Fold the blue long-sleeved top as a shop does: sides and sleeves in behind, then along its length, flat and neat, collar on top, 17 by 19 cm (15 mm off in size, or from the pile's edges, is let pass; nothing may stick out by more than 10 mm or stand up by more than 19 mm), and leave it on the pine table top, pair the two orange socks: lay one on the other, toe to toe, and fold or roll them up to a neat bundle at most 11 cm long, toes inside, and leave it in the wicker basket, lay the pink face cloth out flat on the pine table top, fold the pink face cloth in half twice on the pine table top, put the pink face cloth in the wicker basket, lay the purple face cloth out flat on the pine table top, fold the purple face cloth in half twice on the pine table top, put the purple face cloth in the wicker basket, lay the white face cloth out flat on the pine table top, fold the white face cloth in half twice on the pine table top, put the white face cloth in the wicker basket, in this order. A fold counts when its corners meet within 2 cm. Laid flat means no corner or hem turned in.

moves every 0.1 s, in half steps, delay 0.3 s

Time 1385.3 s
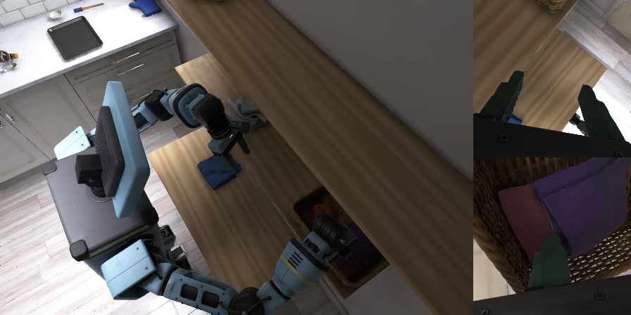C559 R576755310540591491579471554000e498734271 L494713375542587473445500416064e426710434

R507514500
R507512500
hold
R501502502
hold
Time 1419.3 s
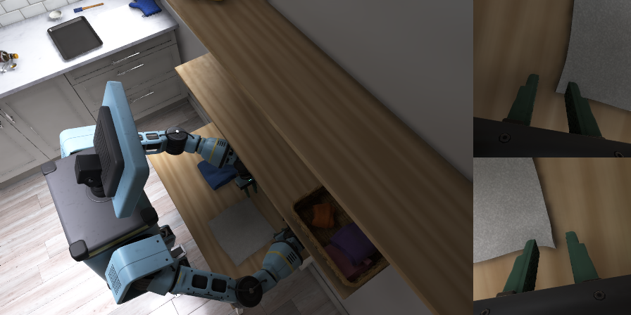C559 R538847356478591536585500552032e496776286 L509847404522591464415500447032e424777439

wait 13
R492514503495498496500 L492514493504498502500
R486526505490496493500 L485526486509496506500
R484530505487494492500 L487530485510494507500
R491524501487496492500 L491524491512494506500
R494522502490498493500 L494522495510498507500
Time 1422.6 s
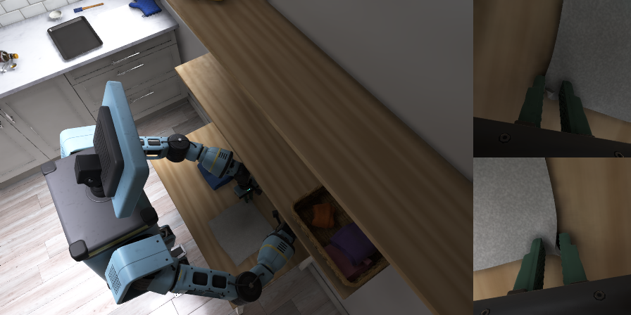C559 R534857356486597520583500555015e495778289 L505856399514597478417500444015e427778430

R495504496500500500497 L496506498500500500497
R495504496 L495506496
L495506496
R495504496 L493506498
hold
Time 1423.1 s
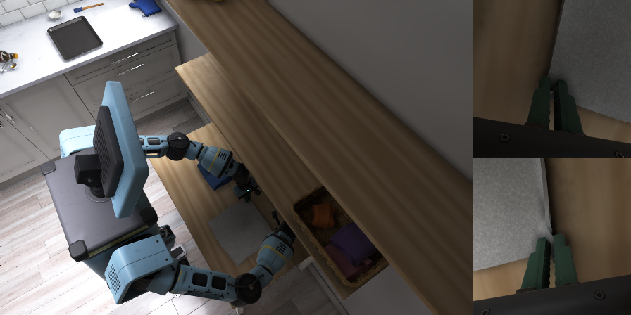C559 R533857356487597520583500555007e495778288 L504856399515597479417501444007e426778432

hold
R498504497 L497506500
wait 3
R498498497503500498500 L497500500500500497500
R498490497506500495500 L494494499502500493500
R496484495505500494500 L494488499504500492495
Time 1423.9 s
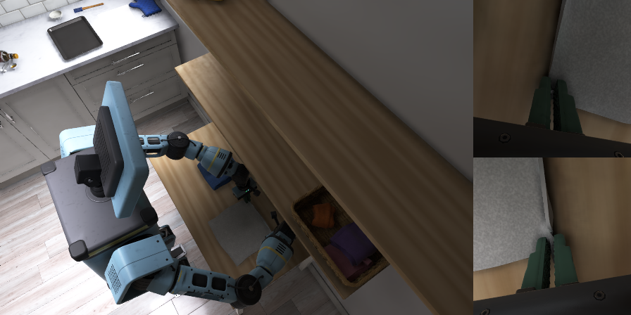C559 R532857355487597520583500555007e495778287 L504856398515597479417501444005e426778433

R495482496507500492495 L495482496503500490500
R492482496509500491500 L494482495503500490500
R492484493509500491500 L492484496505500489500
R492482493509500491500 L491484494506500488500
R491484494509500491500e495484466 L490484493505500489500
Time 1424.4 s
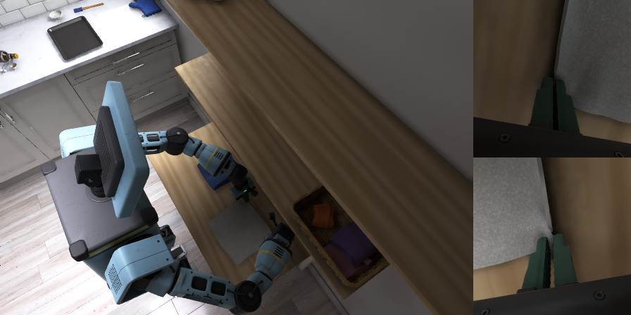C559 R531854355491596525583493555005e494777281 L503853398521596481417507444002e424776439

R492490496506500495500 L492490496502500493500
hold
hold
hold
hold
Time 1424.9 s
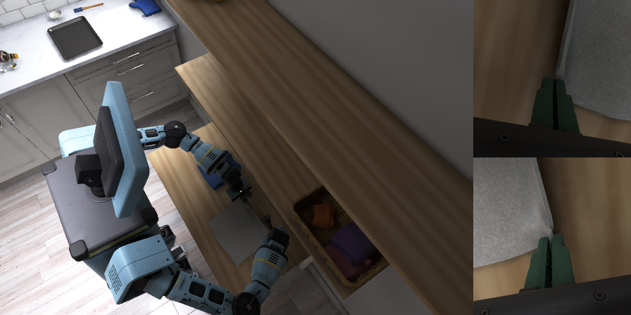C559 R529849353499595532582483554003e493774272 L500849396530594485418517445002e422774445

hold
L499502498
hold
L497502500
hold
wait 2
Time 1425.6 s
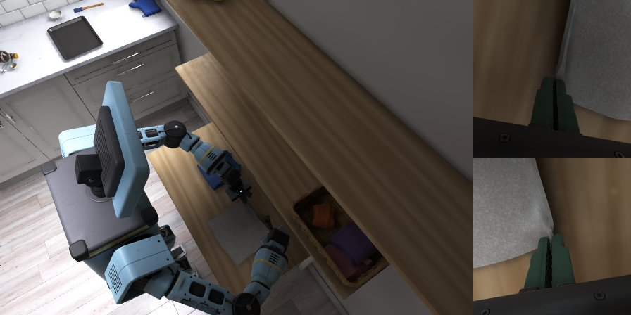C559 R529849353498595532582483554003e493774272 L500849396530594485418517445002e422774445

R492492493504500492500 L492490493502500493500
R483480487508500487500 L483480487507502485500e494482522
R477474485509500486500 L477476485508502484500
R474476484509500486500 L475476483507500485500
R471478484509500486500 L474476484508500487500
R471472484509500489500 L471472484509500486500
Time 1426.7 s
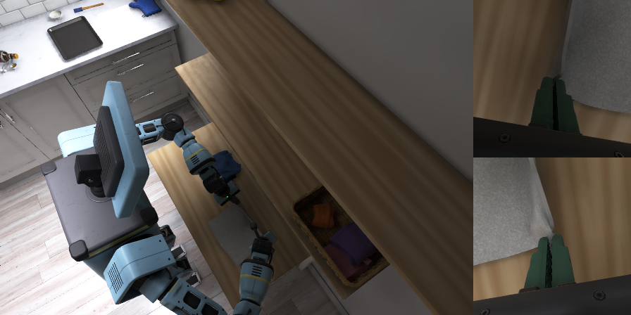C559 R520840347515589543577462551003e486767255 L491840390547588494423538448002e419770453

R462494478504500495500 L461494477504500495500
R461498477 L461498477502500496500
R461502477503500498500 L462504478
R462512478502500499500 L462512478502500499500
R463520480 L464520477
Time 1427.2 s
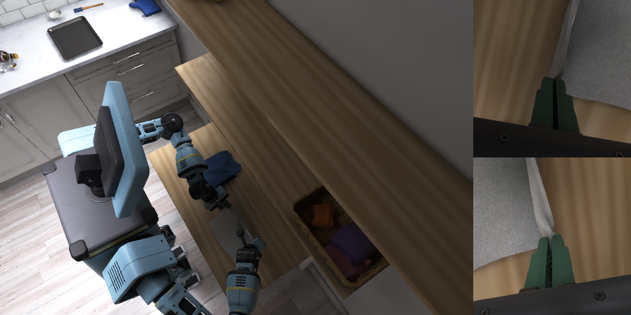C559 R509837341521585547574454549003e480763245 L480837384554584499426546450002e419771453

R466524480 L467524479
R467526479 L467526482
R470524482 L469524481e499518488
R474522484 L471524484
R474524484 L475524486
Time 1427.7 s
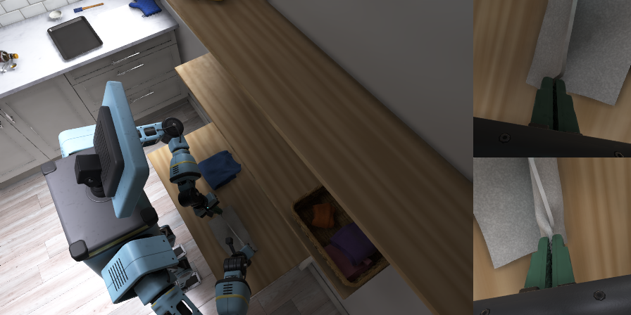C559 R499840335522585548574453549003e475760240 L470841379555584500427547451002e418776451

R476524488 L478522487
R487514492 L487514492
R496504498
hold
hold
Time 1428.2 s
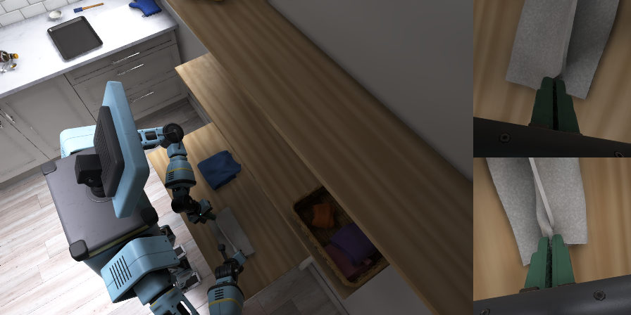C559 R492847331522585548573453549003e473761238 L462847374555584499427547451002e417782448

hold
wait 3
R503478500498500501500 L504480502498500501500
R507458502 L506460505498500504500
R509452506498500504500 L508456507498500504500
R511456509496500505500 L511460509498500504500
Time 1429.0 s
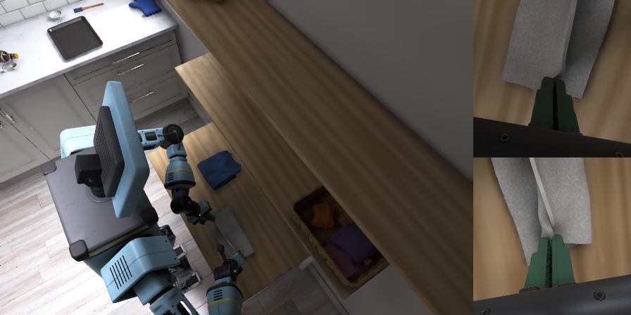C559 R491847331522585548574453549003e473761238 L462847374554584499427547451002e417782448

R520458510496500505500 L518462511496500505500e506466515
R528462514496500505500 L525464517495500506500
R534466520496500508500 L531468522496500508500
R538474522496500508500 L535474524496500508500
R542482524496500505500 L538482525496500505500
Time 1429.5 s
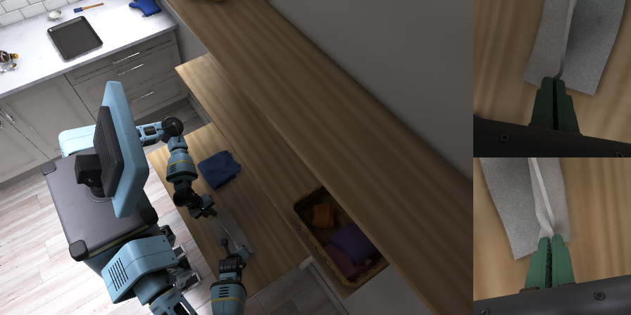C559 R494835332519587546575457550003e474757238 L465837376551586497425543450002e418775451

R540490525496500505500 L540490525498500504500
R539494523 L540494525498500504500
R539498523497500502500 L538498525
R534510520499500498500 L534508522
R530522518502500496500e514512519 L529516519502500496500
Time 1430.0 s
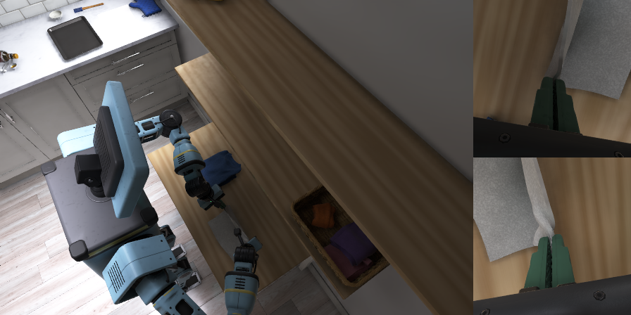C559 R505829339513590542578464551003e479759243 L476830383546589493422536448002e418768455

R517532510505500494500 L515522511504500495500
R505532504506500491500 L504524502505500494500
R492532493506500488500 L492524496506500491500e500512493
R482532489506502488500 L483524490506500491500
R478528487507502490500 L478520487505500494500
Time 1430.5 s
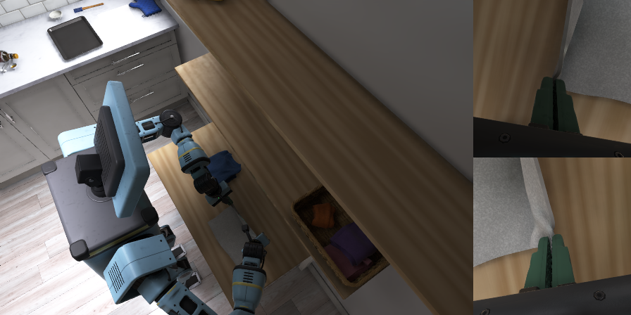C559 R513834344516589544577461551003e483763249 L483834388547588494423538449002e418769456

R474526484507500490500 L474520484504500495500
R471524481507500490500 L471518481504500495500
R467522479507500490500 L467516479502500496500
R467518479506500491500 L467516479
R469516481505500494500 L469518481502500499500
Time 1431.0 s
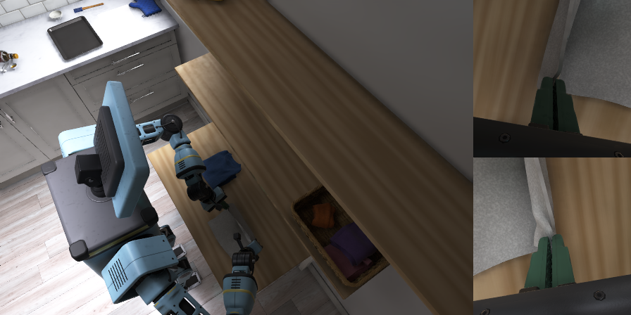C559 R508842340525583549572450548003e479765245 L478840384553585498426545450002e417773454

R469516481504500495500 L470520482
R471514481502500496500 L470518482e499514488
R473512483 L470516482
R475512483 L474516484
R478512487 L477518485
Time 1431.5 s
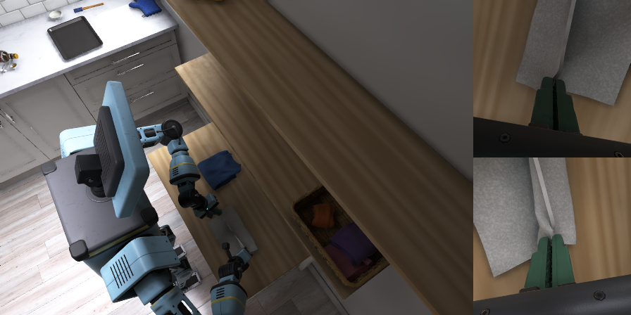C559 R499847335530579553569443545003e474765240 L469845379554584499427547451002e416779451

R482510489 L478516487
R489506491 L484510492
hold
hold
hold
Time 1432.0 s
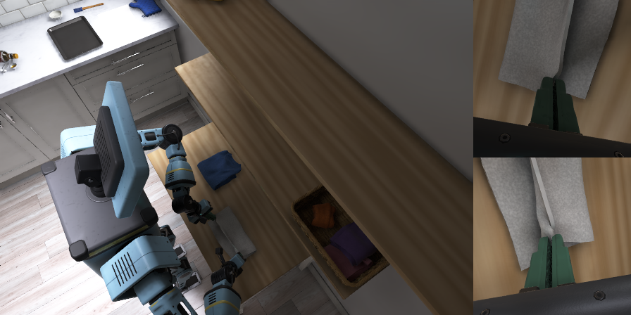C559 R493850331531579553568443545003e471764238 L462849375554584499427547451002e415784448

R492504496 L495504496
R487506492 L487508492
R485508489 L484510492
R486508491 L487510492
R486508491 L487510492
R489508491 L487510492
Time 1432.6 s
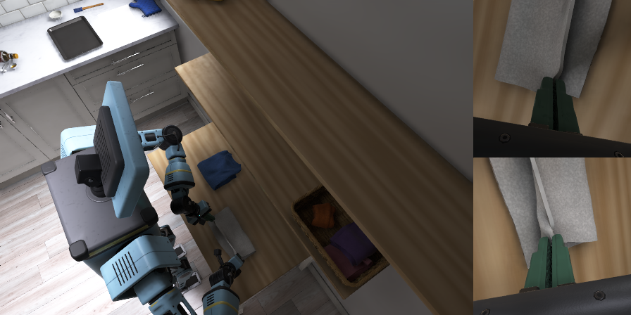C559 R491851330531579553568443545003e471764237 L461850374554584499426547451002e415785448

R489508491 L488510494
R490508493 L491510494
R494504495 L495506496
hold
hold
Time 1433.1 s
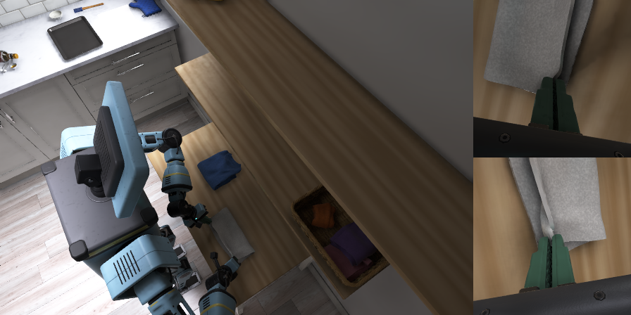C559 R487853328531579553568443545003e469764236 L457853372554584499427547451002e414788446

hold
R508484504498500504500 L505484504e508486504
R515466511496500508500 L513468508498500501500e511476512
R519456513493500510500 L518462511e511472515
R519456513493500510500 L517460513500500503500
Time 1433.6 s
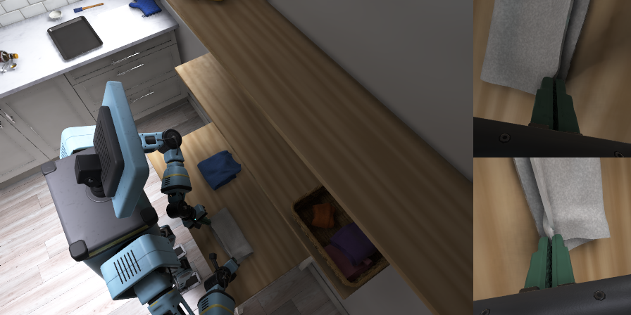C559 R486853327530579553569443545003e469764236 L457853371554584499427547451002e413789445

R519452513494500509500 L521456515498498504500
R521450512494500509500 L523454515498498504500
R525454514494500509500 L526454516498500504500
R527458517494498509500 L529458516498500504500
R531462519493498508500 L533464521496500505500
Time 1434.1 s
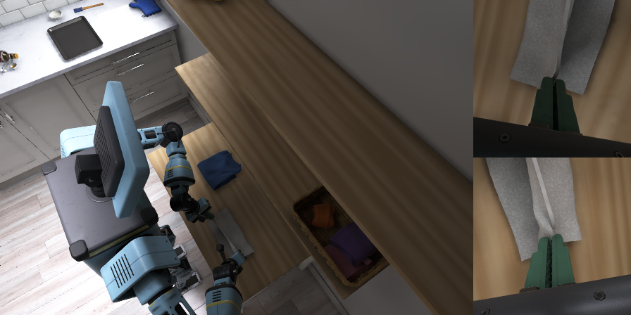C559 R492840330523585548574453548003e472759236 L462842374552585498426544450002e416781449

R537468520495500506500 L535470524496500505500
R541478522495502506500 L539476526496500505500
R542486524495500506500 L540486525496500505500e503474510
R542492524496500505500 L542492527496500505500
R544496523498500504500 L542496527498500504500
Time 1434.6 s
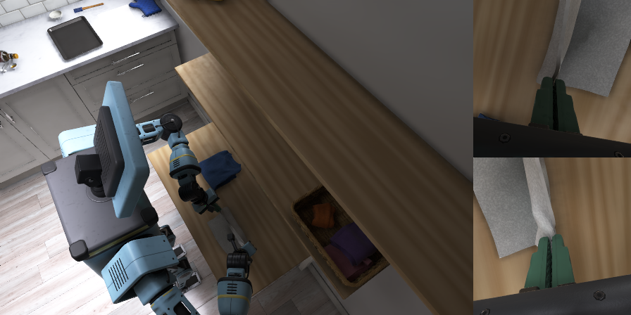C559 R501830336516588544577461551003e475758239 L470832380548587495424539449002e417773454

R537508520 L535506524
R530520518500502497500 L529514519502500499500
R520530510504502492500 L518520511504500495500
R508534504506500491500 L506524505505500494500
R495538494507500490500 L491524494507500492500
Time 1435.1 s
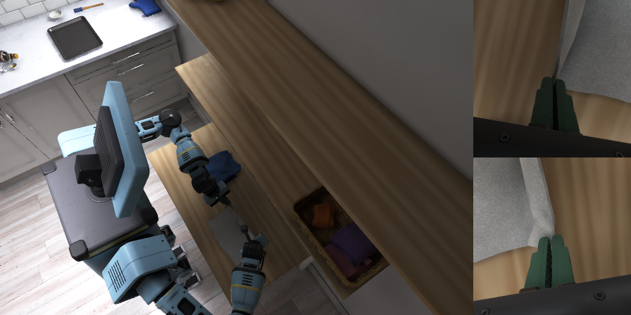C559 R511830342512590542578465552003e481763247 L481831387545589493422535448002e417769456

R483538487508500487500 L481524487506500491500
R475532483508500487500 L473522483504500492500
R473528483507500490500 L468520484505500494500
R470526480507502490500 L465520479504500495500
R466524478507502490500 L461520477504498495500e501518487
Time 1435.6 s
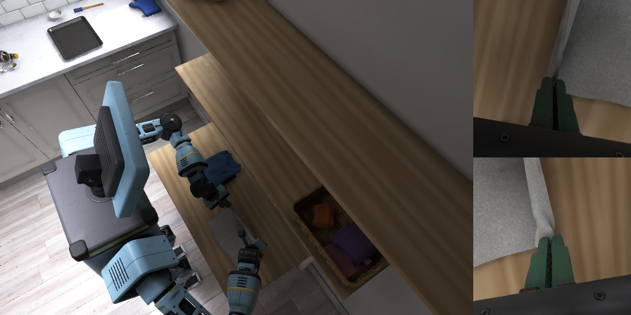C559 R511840342521585547574454549003e479767246 L480837386551586497425543450002e417773455

R465520479506500491500 L460520475
R466518478504500495500 L461522477
R469516478502500496500 L464524477
R471514481502500496500 L465524479
R475512483 L467524482
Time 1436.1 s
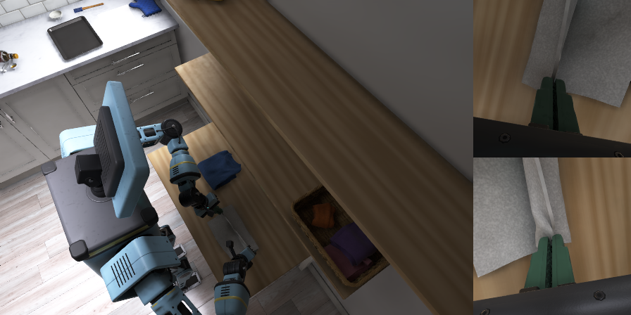C559 R502846336529580552570445546003e474767241 L470843379555584499427547450002e416779452

R479510485 L470524482
R483508487 L473524483
R487508489 L475520486
R489506491 L476520488
R492504493 L479518488
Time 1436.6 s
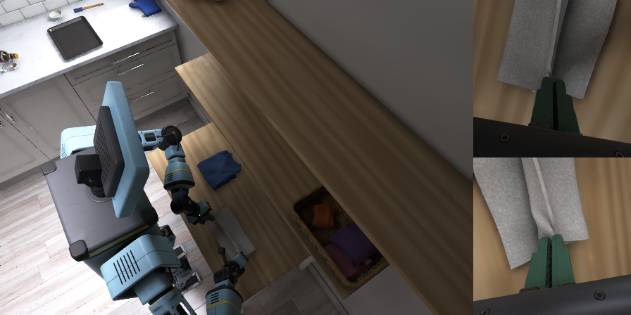C559 R495850331530579553569443545003e470765237 L461850374555584499427547450002e414786448

R498502497 L488510494
hold
hold
R500500497 L497500500
L496500498
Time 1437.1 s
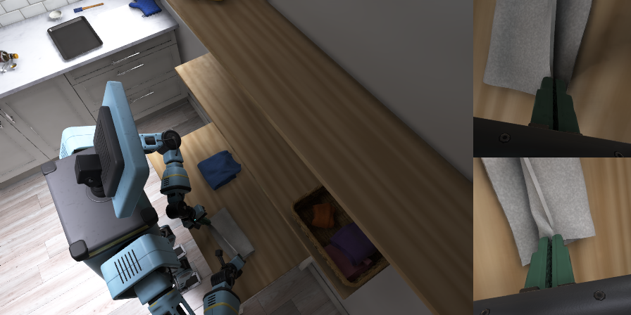C559 R493851330530579554569443545003e470765236 L456854371555584499427547450002e412790445

R500500497 L493500498e505496496
R499500498500500500510 L493500498501500502510
R498500497500500500505 L493500498501500502506
R498500497500500500508 L493500498500500500511
R496498498498500501500 L495498496
R496496498498500501512 L495496496498500501518
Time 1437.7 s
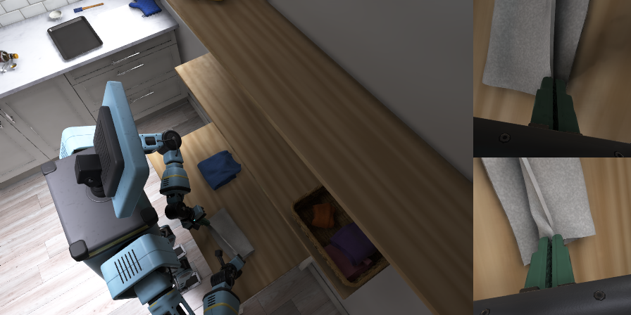C559 R492851330530579554569443545005e469765236 L455854370555584499427547450002e413790445

R493496498498500501500 L494496495
R493496498498500501507 L495496496501500502506
R495496496500500503500 L495496496
R494494495500500503500 L496494495498500501500
R492494496495500504500 L495496496497500502500
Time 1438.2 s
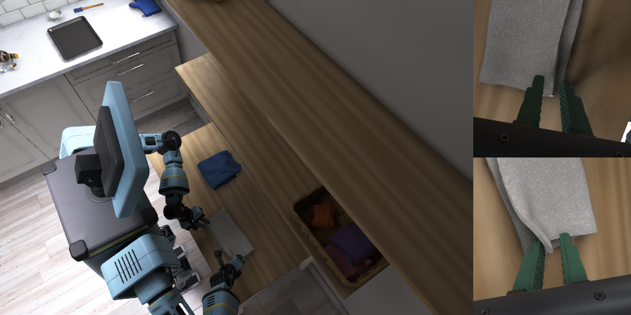C559 R491850329530580553569444546019e469764236 L454853369554584499427546450020e413791445

R491492494494502505500 L494496499496500505500
R492488493493502508500 L494492499496500505500
R494486495493500508504 L496488498496500505503
R496484495491500509500 L496484501496500508500
R499482496491500511505 L497478502497500510500
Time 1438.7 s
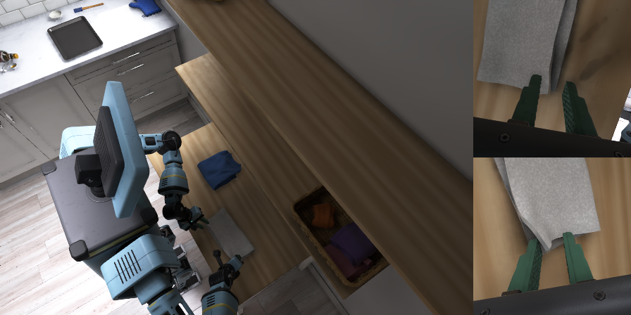C559 R489849327527582550571448547026e469762235 L452852368552586498426544450026e413790445

R502478496489502513500 L495472504497500510500
R502478496491502511500 L495468504496498508500
R500486497495500506500 L497480502
R499496498 L498492501501500502500
L500500500
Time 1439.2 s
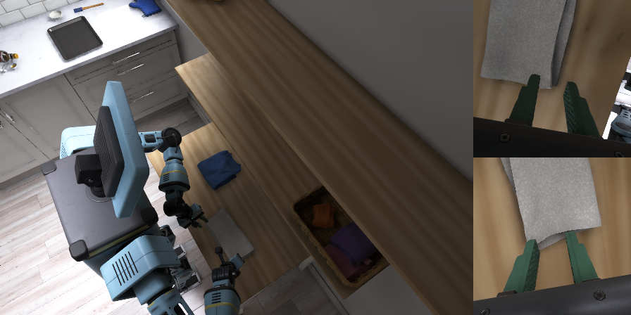C559 R488844326520588543576459550032e470758235 L451847368545589495423536448029e413788447

L502500499500500500500
R500500500498502501503 L498500501498500501505
R502500503498514507500 L492496513497500502500
R506500505497526510500 L483492525494498505505
R506502505495530511500 L480490530492498506500e479484540
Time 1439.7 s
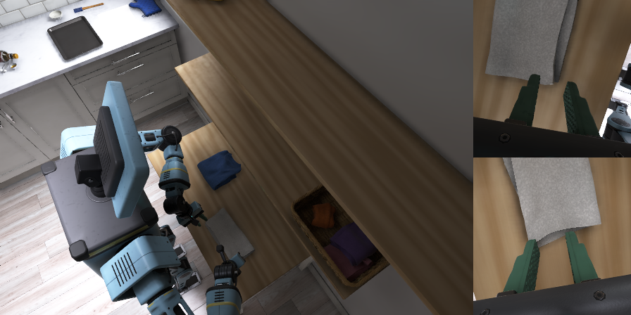C559 R488842325517590541577462551032e471757235 L450844368544590494422535448029e414786448

R505502506497532512500 L481488531492500506505
R506502505497532512500e512514513 L481490531492500506500
R506502505495532514503 L480492530492500506504
R506502505495532514500 L480492530493500508500
R506502505495532511503 L481490531493498508505
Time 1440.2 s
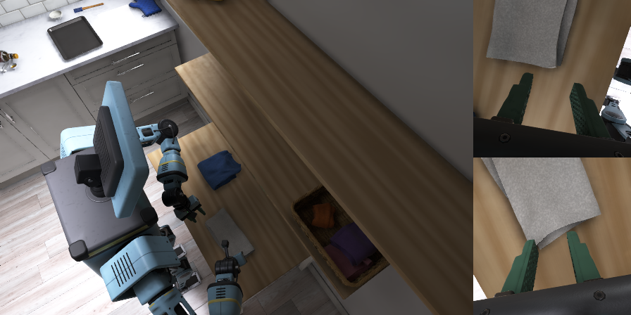C559 R490842327518592534590471533035e472761237 L446842375540591490421528445044e409783456

R506502505495532511500 L479492533492498506500
R506502505497532512500 L478492534492500506504
R506502505497532512500 L479492535493500508500
R506504505495532514503 L479492535493498508505
R506504505495532514500 L478494534492498506500
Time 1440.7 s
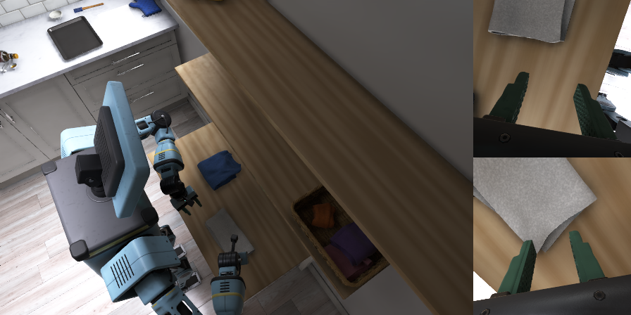C559 R491843328516595525598483504040e475766241 L441839383535592483420519443053e400781467

R506504505495530511500 L478496534494500505506
R506504505495532511500 L477496536495500506500e461474531
R506504505497532512503 L477494536495500506505e460472529
R506506505497532512500 L478494538496500505500e456476527
R506510505495532514500 L478496538496500505506e454478526
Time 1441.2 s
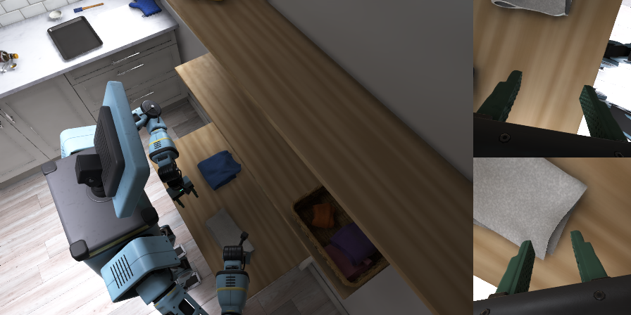C559 R493844329511598517596494474043e477771246 L434837393530593477420511441068e389776477

R505512506495530514500 L477496536495500506500e453476524
R506510505495532511503 L477496539495500506505e449476522
R508510507495532511500 L475496540496500505500e448476521
R506514505497532512500 L475498540496500505506e449476518
R506514505497532512500 L476498542496498505500e449476515
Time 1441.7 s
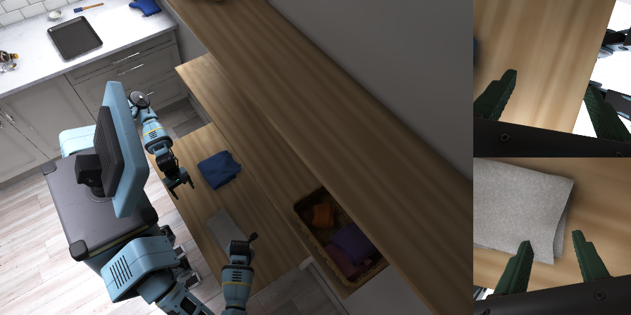C559 R495846331503599511584504446046e479776251 L428836403525593473419504441079e376769484

R506512505495528511500 L478498538495498504500e452476513
R504508505498516507500 L487498522497500502500e471486508
R502502503500506503500
hold
hold
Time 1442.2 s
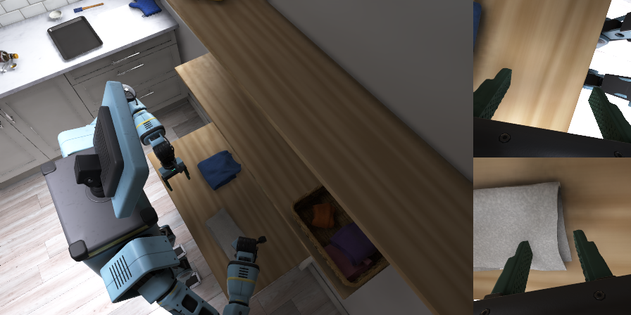C559 R496849332495600508564509423049e480780255 L422835415521593469420498440090e362762489

R498512501
R498524504
R498528504
R497522502
R497516500
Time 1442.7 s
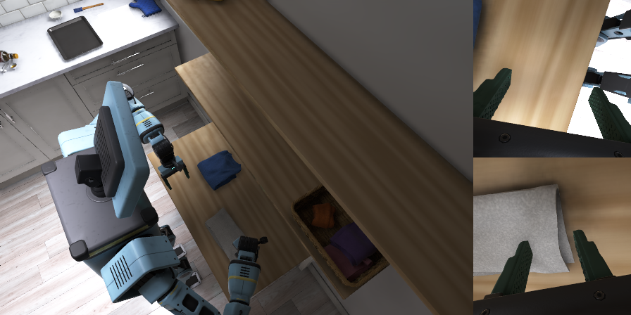C559 R497850333494600508561510422049e480781256 L421835416521593469420497440090e361762489

R500514500
R500510500
R500506500
hold
R500502500
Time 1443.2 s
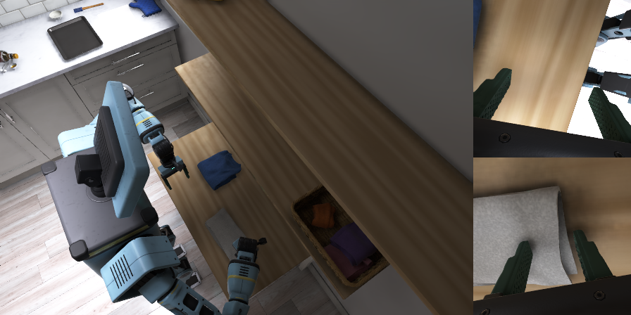C559 R496856334494600507561510422049e480783257 L421835416520593469420497440090e361762489

hold
hold
R498500501501500502496
R498500504503500500492
R496500505504500502500
R496500505502500503495
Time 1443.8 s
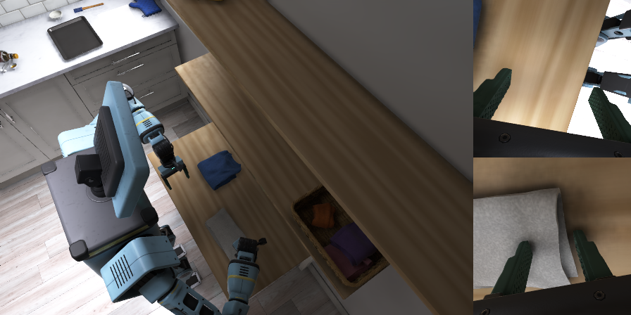C559 R496857334494600508561510422049e479784257 L421835416520593469420497440090e361762489

R498500504502500503500
R498500504504500502495
R495500504504500502500
R495500504504500502495
R496500505
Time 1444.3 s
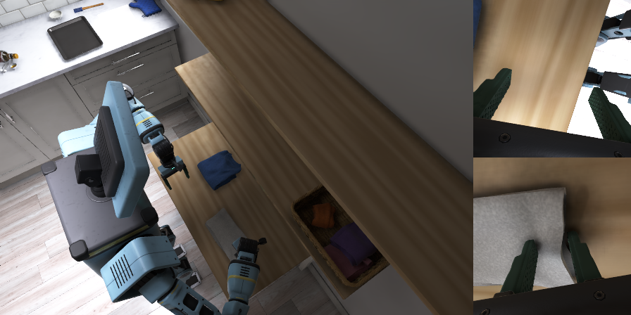C559 R495857335491599511561514422031e479784257 L421835416520593469420497440090e361762489

R498500504502500503500
hold
hold
hold
R498500501500500500495
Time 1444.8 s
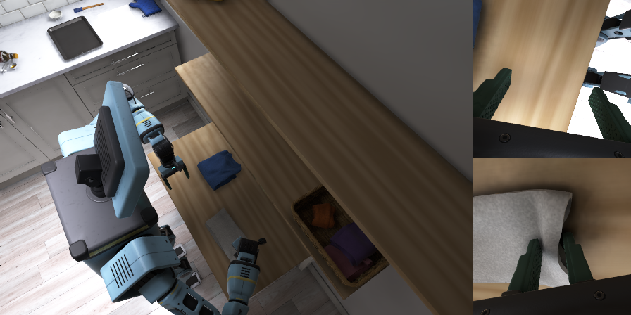C559 R494857336489598514561517423026e479784257 L421835416520593469420497440090e361762489

R498500504503500500490
R496502505
R497502502501500502495
R497500502502500503500
R498500504502500503495
hold
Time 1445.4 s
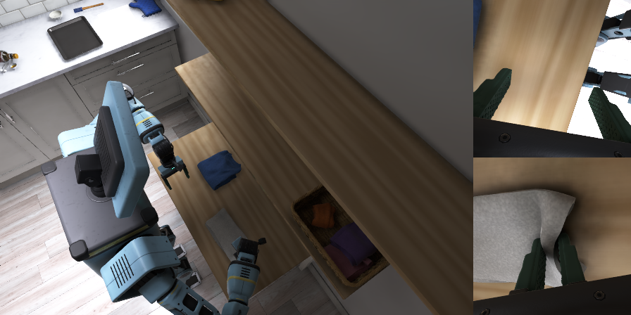C559 R494857337489598515561519423013e479784257 L421835416520593469420497440090e361762489

R498500504503500500495
R498500504503500500495e502494499
R497502502501500502500e503494500
hold
R498502501501500502500
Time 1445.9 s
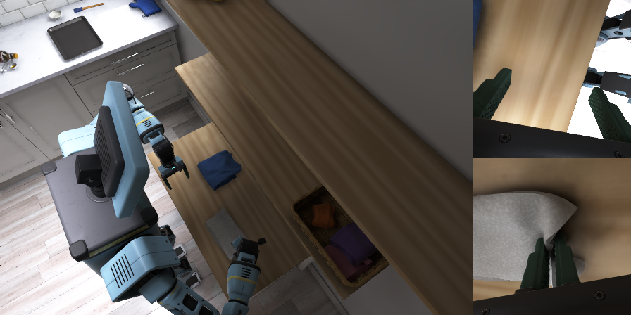C559 R493857337487598517560522423009e479784257 L421835416520593469420497440090e361762489

R498500501
hold
hold
hold
hold
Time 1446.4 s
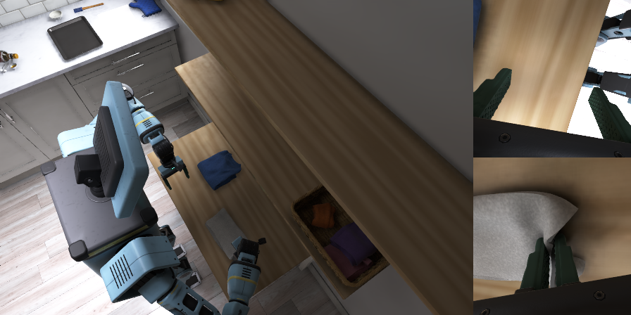C559 R493857338486597518560523423009e479783257 L421835416520593469420497440090e361762489

R500492500495500496500
R498484501489500491500
R498478504487500489500
R496476505487500489500
R496474505485500489500
R494474509483500487500
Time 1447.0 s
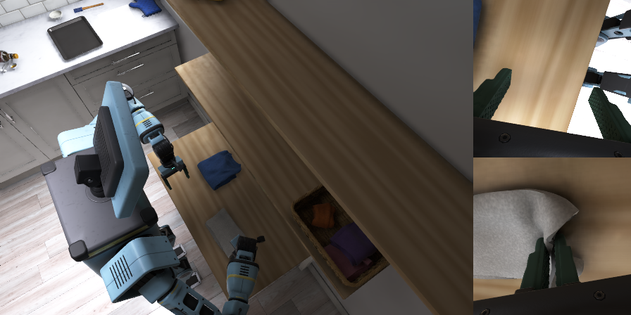C559 R492854338490599513561516422008e480783258 L421835416520593469420497440090e361762489

R491474514482500486500
R489476515483500487500
R493484510490498493500
R497494502496498498500
hold
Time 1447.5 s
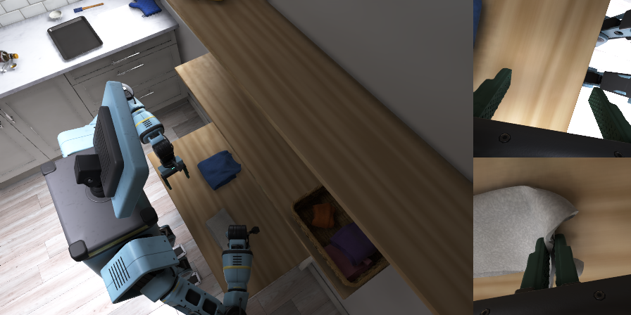C559 R491847341502600498561497421008e483785264 L421835416520593469420497440090e361761489

hold
hold
R492490513491500494500
R485480523483500487500
R481480529481500484500
